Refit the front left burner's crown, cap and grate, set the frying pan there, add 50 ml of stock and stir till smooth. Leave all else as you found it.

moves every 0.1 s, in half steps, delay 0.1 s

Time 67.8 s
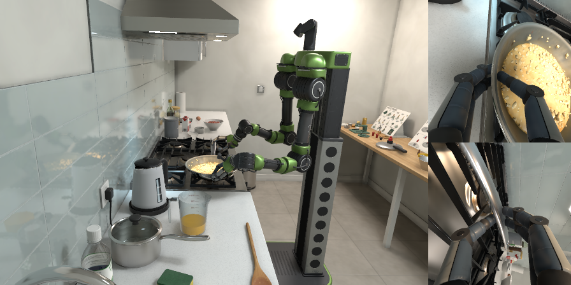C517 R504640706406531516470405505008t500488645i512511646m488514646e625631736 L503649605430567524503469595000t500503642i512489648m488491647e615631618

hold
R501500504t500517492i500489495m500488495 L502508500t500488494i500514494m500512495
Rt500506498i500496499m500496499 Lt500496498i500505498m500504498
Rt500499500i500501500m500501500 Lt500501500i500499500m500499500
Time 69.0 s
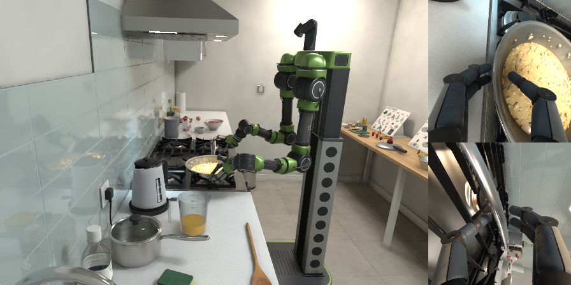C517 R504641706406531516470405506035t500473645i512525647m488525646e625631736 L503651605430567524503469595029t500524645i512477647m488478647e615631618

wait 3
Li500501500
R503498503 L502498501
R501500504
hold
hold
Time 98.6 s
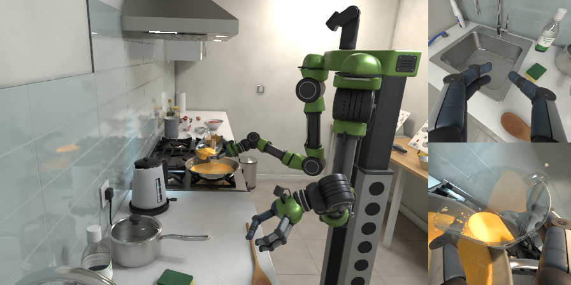C517 R500624648402496520517428567114t500430646i512562648m488559648e631630606 L532611414427550454452509587028t500523645i512478647m488478646e613630488

Rt500521505
hold
hold
hold
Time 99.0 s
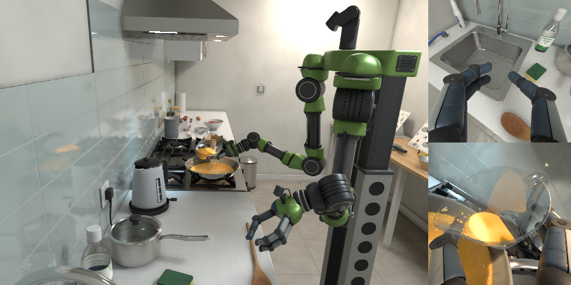C517 R500624648402496520517428567114t500430646i512562648m488559648e631630606 L532611414427550454452509587028t500523645i512478647m488478646e613630488

hold
hold
hold
hold
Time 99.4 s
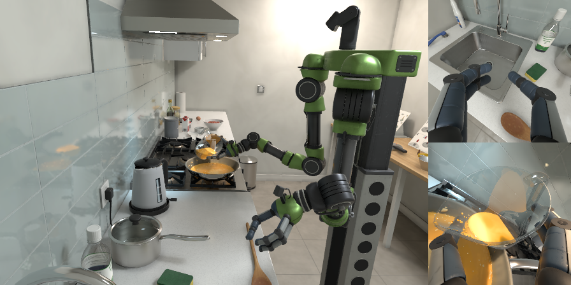C517 R500624648402496520517428567114t500430646i512562648m488559648e631630606 L532611414427550454452509587028t500523645i512478647m488478646e613630488

hold
hold
hold
hold
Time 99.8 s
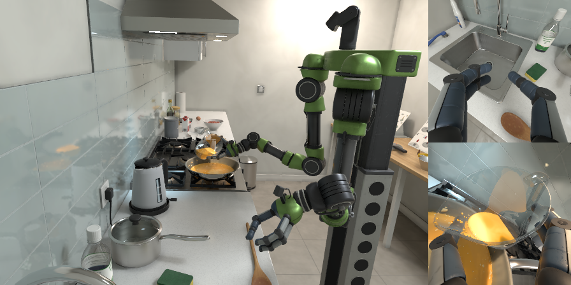C517 R500624648402496520517428567114t500430646i512562648m488559648e631630606 L532611414427550454452509587028t500523645i512478647m488478646e613630488

hold
hold
hold
hold
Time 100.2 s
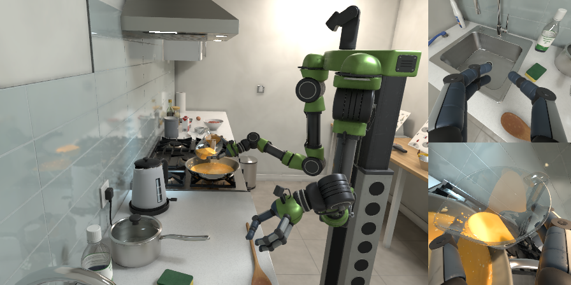C517 R500624648402496520517428567114t500430646i512562648m488559648e631630606 L532611414427550454452509587028t500523645i512478647m488478646e613630488

hold
hold
hold
hold
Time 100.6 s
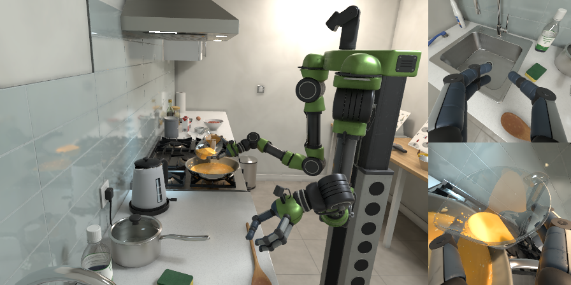C517 R500624648402496520517428567114t500430646i512562648m488559648e631630606 L532611414427550454452509587028t500523645i512478647m488478646e613630488

hold
hold
hold
hold
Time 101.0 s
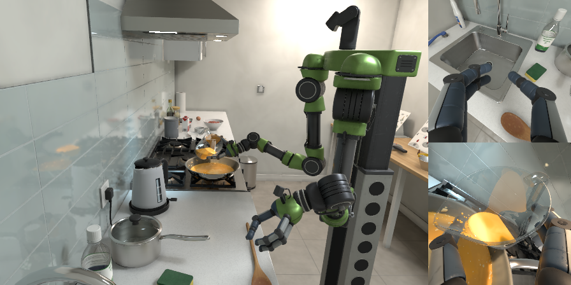C517 R500624648402496520517428567114t500430646i512562648m488559648e631630606 L532611414427550454452509587028t500523645i512478647m488478646e613630488

hold
hold
hold
hold
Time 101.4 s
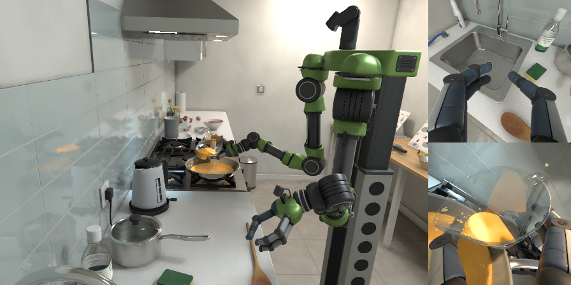C517 R500624648402496520517428567114t500430646i512562648m488559648e631630606 L532611414427550454452509587028t500523645i512478647m488478646e613630488

hold
hold
hold
hold
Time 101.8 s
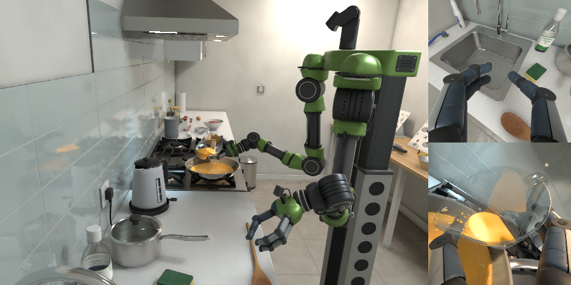C517 R500624648402496520517428567114t500430646i512562648m488559648e631630606 L532611414427550454452509587028t500523645i512478647m488478646e613630488

R504496499507500504500
R503496497512500507500
R505494497517500510500
R505494497519500512500
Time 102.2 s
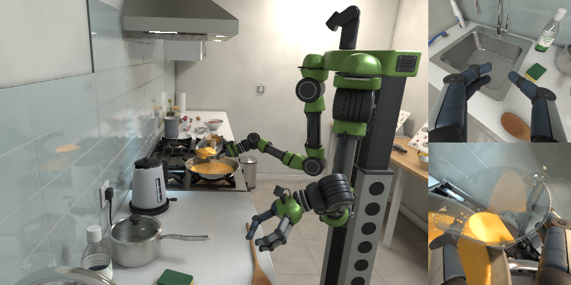C517 R500624648402492520519425563114t500430646i512562648m488559648e632630605 L532611414427550454452509587028t500523645i512478647m488478646e613630488

R505494497517500510500
R505496497515500509500
R503496497512500507500t500522505i500481501m500481501
R504496499510500506500
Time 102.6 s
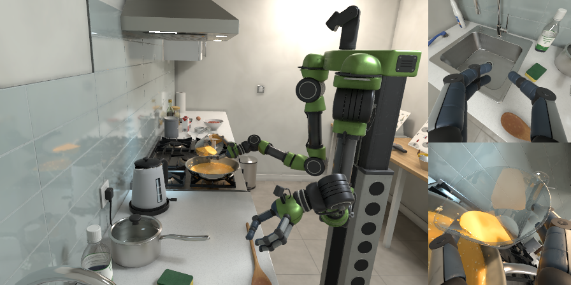C517 R501623647403486519522421557114t500430646i512562648m488559648e633630604 L532611414427550454452509587028t500523645i512478647m488478646e613630488

hold
hold
hold
hold
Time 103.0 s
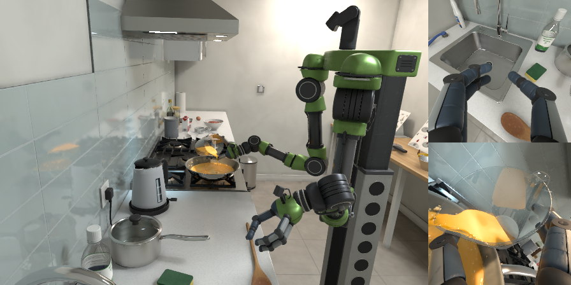C517 R501623647403484518524420555114t500431646i512562647m488560648e634630604 L532611414427550454452509587028t500523645i512478647m488478646e613630488

hold
hold
hold
hold
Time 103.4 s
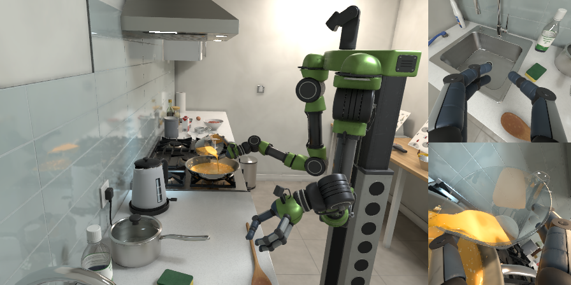C517 R501623647403484518524420555114t500431646i512562647m488560648e634630604 L532611414427550454452509587028t500523645i512478647m488478646e613630488

hold
hold
hold
hold
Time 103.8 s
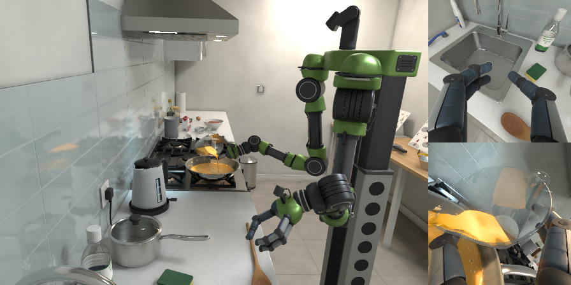C517 R501623647403484518524420555114t500431646i512562647m488560648e634630604 L532611414427550454452509587028t500523645i512478647m488478646e613630488

hold
R500498502495500497500
R501500504488500495500
R499500504481500490500
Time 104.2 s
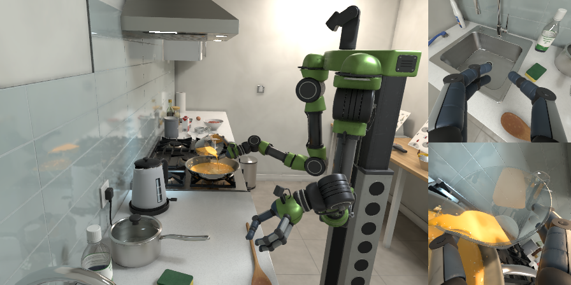C517 R501623647403485519523420556114t500431646i512562647m488560648e633630604 L532611414427550454452509587028t500523645i512478647m488478646e613630488

R499502504479500491500
R499500504481500490500
R501500504486500493500
R501498504491500496500
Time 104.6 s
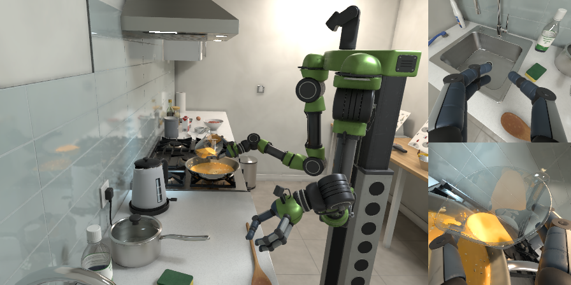C517 R500624648402494520518426565114t500431646i512562647m488560648e631630605 L532611414427550454452509587028t500523645i512478647m488478646e613630488

hold
hold
R502498501
hold
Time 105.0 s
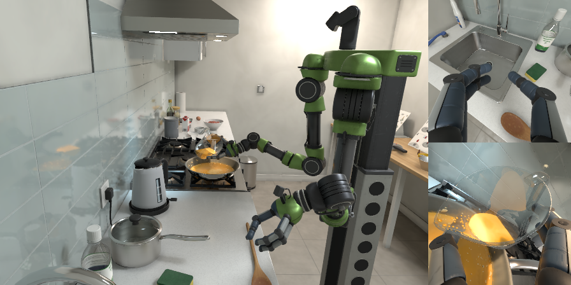C517 R500624648402495520517428567114t500431646i512562647m488560648e631630605 L532611414427550454452509587028t500523645i512478647m488478646e613630488

hold
hold
hold
hold
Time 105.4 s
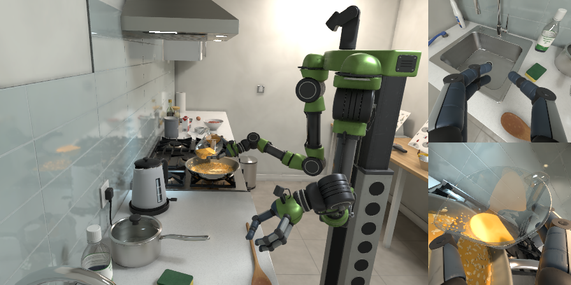C517 R500624648402495520517428567114t500431646i512562647m488560648e631630605 L532611414427550454452509587028t500523645i512478647m488478646e613630488

hold
R502498500500500500500
hold
hold
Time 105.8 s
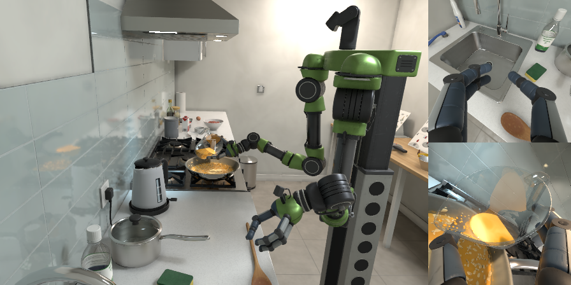C517 R500624648402495520517428567114t500431646i512562647m488560648e631630605 L532611414427550454452509587028t500523645i512478647m488478646e613630488

R502496501
hold
hold
hold
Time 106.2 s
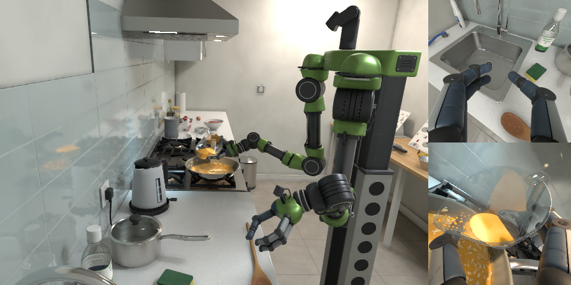C517 R500624648402496520517428567114t500431646i512562647m488560648e631630605 L532611414427550454452509587028t500523645i512478647m488478646e613630488

hold
hold
hold
R502494501494500500500
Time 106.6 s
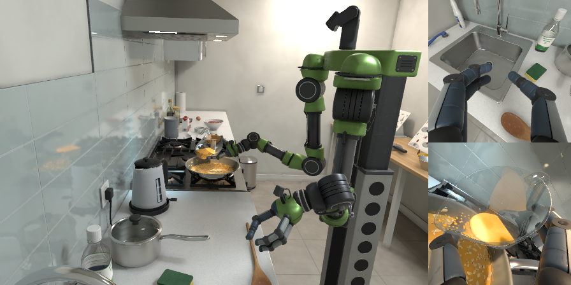C517 R500624648402495520517428567114t500431646i512562647m488560648e631630606 L532611414427550454452509587028t500523645i512478647m488478646e613630488

R503490503486500495500
R501484506475500492500
R500480506468500489500
R499476504464500486500
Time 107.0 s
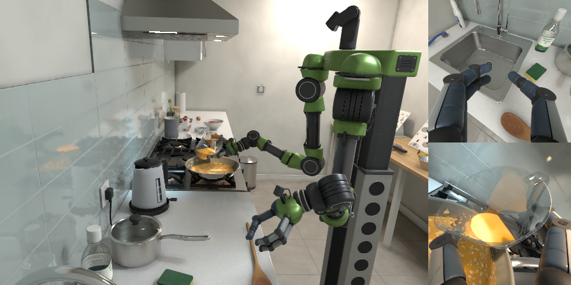C517 R500623648402502520514435575114t500431646i512562647m488560648e629631606 L532611414427550454452509587028t500523645i512478647m488478646e613630488

R501472504461500485500
R503470503462500481500
R504468501462500481500
R504468499464500478500
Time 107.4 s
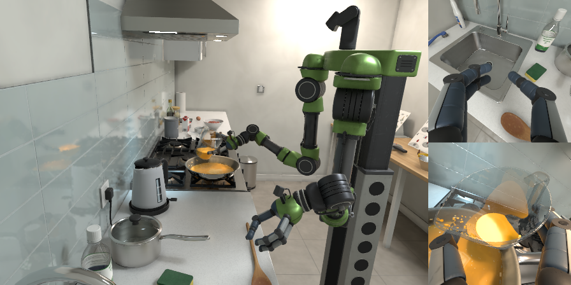C517 R500619649403514519509450586114t500431646i512562647m488560648e625631609 L532611414427550454452509587028t500523645i512478647m488478646e613630488

R503468497464500480500
R505472497464500478500
R507474494464498478500
R505476480464496478500
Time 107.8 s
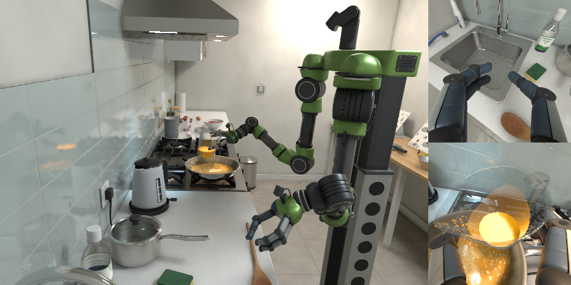C517 R500615648406530514504468595113t500431646i512562647m488560647e618631613 L532611414427550454452509587028t500523645i512478647m488478646e613630488

R503476462466492478500
R498478433473486482500
R493480407482478484500
R491484389489474490500
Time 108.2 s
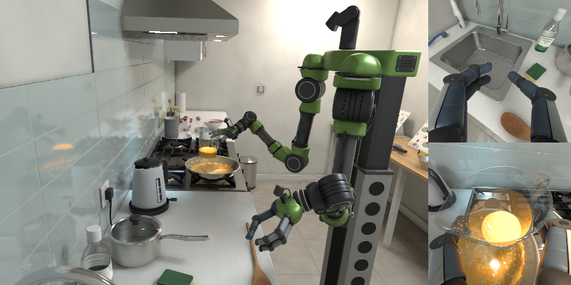C517 R500612641410543503497485599113t500432646i512563647m488561647e612631617 L532611414427550454452510587028t500523645i512478647m488478646e613630488

R490484379494470493500
R490488377497470495500
R489490375499468496500
R487492375499468496500t500520505i500478502m500479502
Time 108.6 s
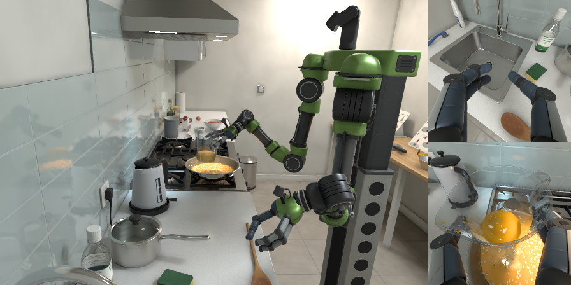C517 R498610619413548486478490597113t500432646i512563647m488561647e608631617 L532611414427550454452509587028t500523645i512478647m488478646e613630488

R487492375499468496500
R487494375499468496500
R487496375499468496500
R487496375499468496500
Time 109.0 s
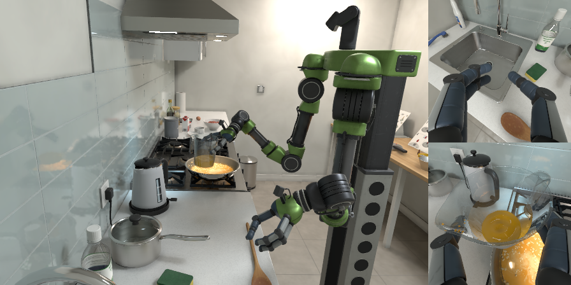C517 R496610601418550473463490593114t500432647i512563647m488561647e605630617 L532611414427550454452510587028t500523645i512478647m488478646e613630488

R487496375499470496500
R487496375497470497500
R487498375497468497500
R487498375497468497500
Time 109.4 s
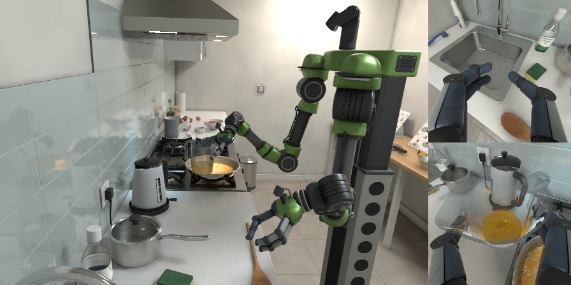C517 R494610580425551459448492585114t500432647i512563647m488561647e598629615 L532611414427550454452509587028t500523645i512478647m488478646e613630488

R487500375499468496500
R488506377499470496500
R488514377499470496500
R489526381499470496500
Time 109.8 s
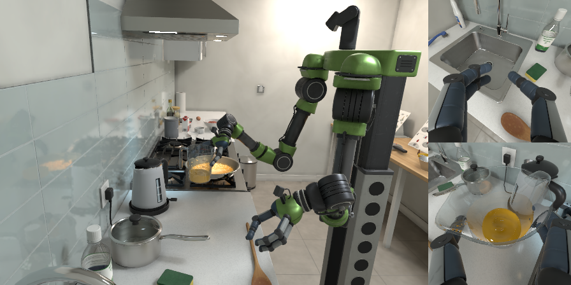C517 R491611559434553446434494575114t500432647i512563647m488561647e590627611 L532611414427550454452509587028t500523645i512478647m488478646e613630488

R487538384497470497500
R489550389497472497500
R488560394497474497500
R489568398499474496500
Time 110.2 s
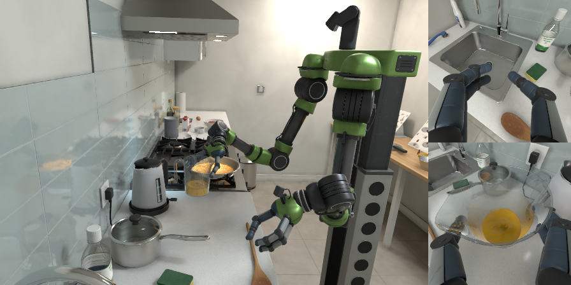C517 R489618539445554436423496563114t500432647i512563647m488561647e583624605 L532611414427550454452509587028t500523645i512478647m488478646e613630488

R490572402499476496500
R491574407499478496500
R492576419499480496500
R496574441500484498500
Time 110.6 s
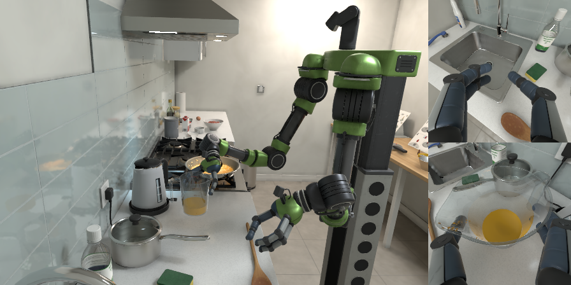C517 R487632521457555429414499551114t500432647i512563647m488561647e576620598 L532611414427550454452509587028t500523645i512478647m488478646e613630488

R498570466
R501560487
R501550498
R502534501
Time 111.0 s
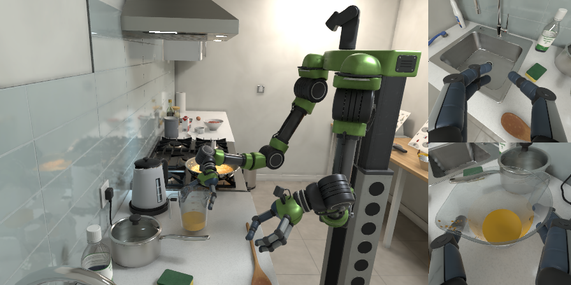C517 R487642516460555427412499547114t500432647i512563647m488561647e574619597 L532611414427550454452509587028t500523645i512478647m488478646e613630488

R503522503
R503510503
R503504503498500500500
hold
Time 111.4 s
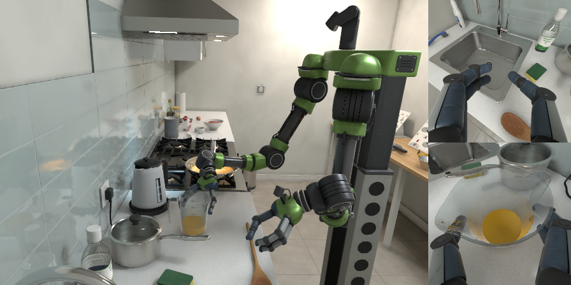C517 R487645516460555427412499547114t500432647i512563647m488561647e574619597 L532611414427550454452509587028t500523645i512478647m488478646e613630488

hold
hold
R502500501t500514504i500483502m500484502
Rt500505502i500494501m500495501
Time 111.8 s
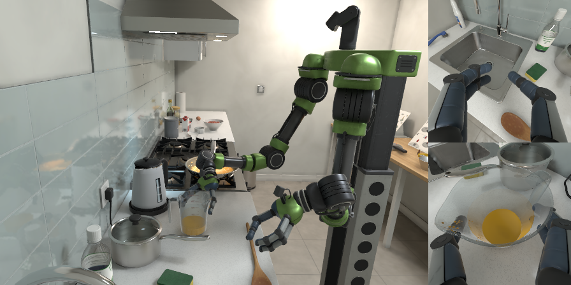C517 R487646516460555427412499547114t500432647i512563647m488561647e574619597 L532611414427550454452509587028t500523645i512478647m488478646e613630488

Rt500499500i500501500m500501500
Rt500499500i500502500m500502500
Rt500498500i500503500m500503500
Rt500499501i500503501m500504501
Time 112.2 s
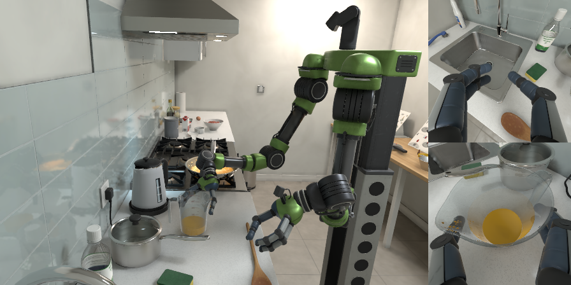C517 R487646516460555427412499547119t500428646i512566647m488563647e575619597 L532611414427550454452509587028t500523645i512478647m488478646e613630488

R500498502t500498500i500507500m500508500
Rt500498500i500506500m500508500
Rm500506499
Rt500499500
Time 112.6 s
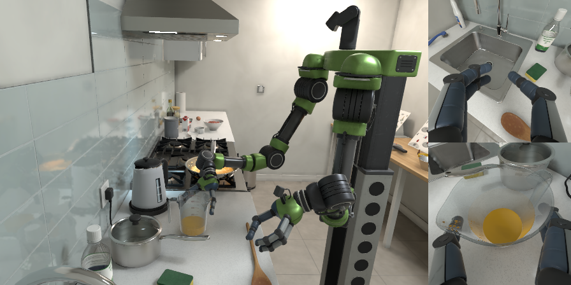C517 R487646516460555426412500547126t500425646i512574647m488573647e574619597 L532611414427550454452509587028t500523645i512478647m488478646e613630488

hold
hold
hold
hold
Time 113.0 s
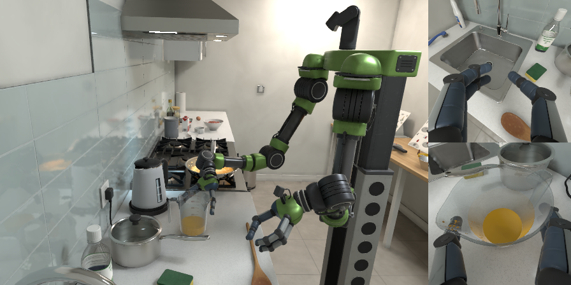C517 R487646516460555426412500547126t500424645i512574647m488574647e574619597 L532611414427550454452509587028t500523645i512478647m488478646e613630488

R500498502t500501500
hold
hold
R508494516i500492500m500492500
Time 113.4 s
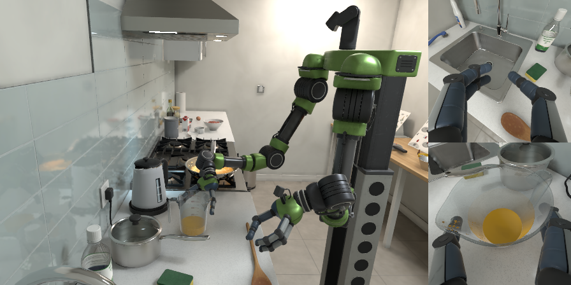C517 R487646516460555426412500547126t500424645i512574647m488574647e574619597 L532611414427550454452509587028t500523645i512478647m488478646e613630488

R516488531i500488500m500488500
R527482551i500489499m500489499
R536478563i500490499m500490499
R541474572i500502500m500489500
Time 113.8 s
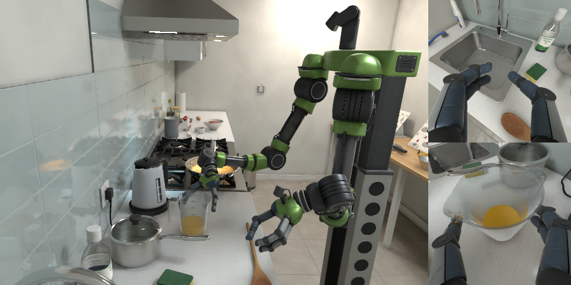C517 R490644523460555427412500548119t500425645i512560647m488560646e578622600 L532611414427550454452509587028t500523645i512478647m488478646e613630488

R543472572500500502500m500488500
R539464565502498516500i500506500m500487500
R533452551504494534500m500488500
R526444529509488553500m500488500
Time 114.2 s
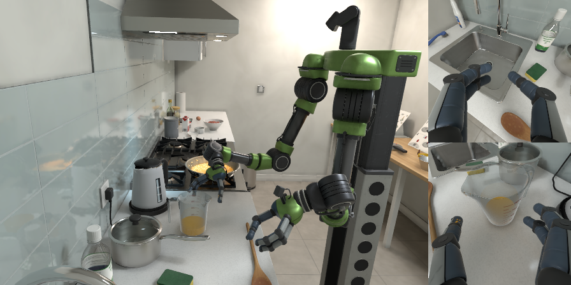C517 R496638533457553427412493547114t500425645i512565647m488546646e586626605 L532611414427550454452509587028t500523645i512478647m488478646e613630488

R522440505510484565500m500488500
R524448480514478571500m500488500
R532458461516474572500m500488500
R536472448520468571500t500503501i500498500m500499500
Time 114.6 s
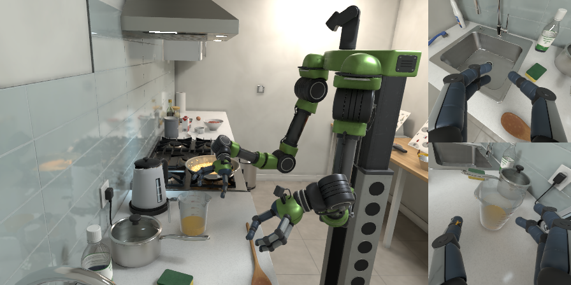C517 R499629532447539425417457536107t500425645i512565647m488532647e592627605 L532611414427550454452509587028t500523645i512478647m488478646e613630488

R543482440521464569500t500512503i500491501m500496499
R544490437523460566500t500507500i500493500m500495500
R546494437523458566500t500510499i500489500m500495500
R544498437524458564500t500507498i500490499m500496500
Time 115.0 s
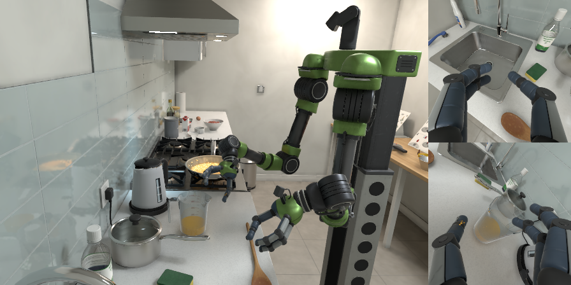C517 R505627523450530419432429516093t500433647i512558647m488528646e595628604 L532611414427550454452509587028t500523645i512478647m488478646e613630488

R544498437526456564500t500509499i500489500m500498500
R544498437526456562500t500511500i500488500
R542498436526454562500t500512500i500488500
R542498436527454559500t500512500i500488500
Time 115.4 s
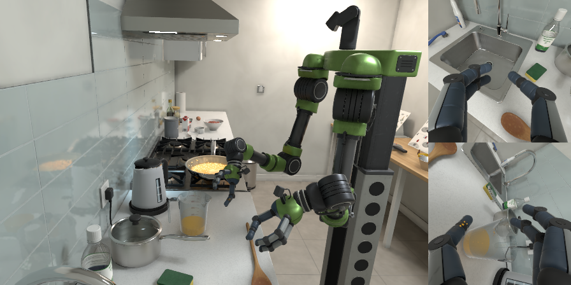C517 R513627511463526411465407488070t500447646i512543647m488525646e596628600 L532611414427550454452509587028t500523645i512478647m488478646e613630488

R542498438527454559500t500511500i500488500
R542496438529452559500t500512500i500488500
R542498438529452557500t500512500i500489500
R540500438531452556500t500512500i500495500
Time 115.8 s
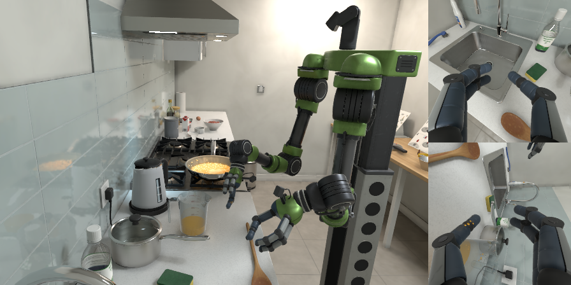C517 R520627500478530407503405469049t500461646i512529647m488525646e595627596 L532611414427550454452509587028t500523645i512478647m488478646e613630488

R540502438532452554500t500512500i500496500
R541508440534450553500t500506499i500494499m500495499
R541512440535450551500t500513496i500487497m500488497
R539520443537448550500t500503499i500498499m500499500
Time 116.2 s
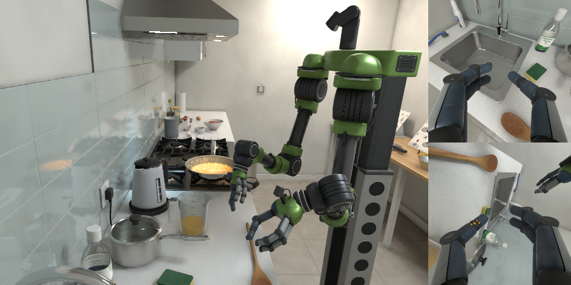C517 R526629490493543410540418458031t500473645i512522646m488521645e593625589 L532611414427550454452509587028t500523645i512478647m488478646e613630488

R537524443539448548500t500501501i500503501m500504501
R534532446542450545500
R532536449546450542500i500504501
R531540451547450540500
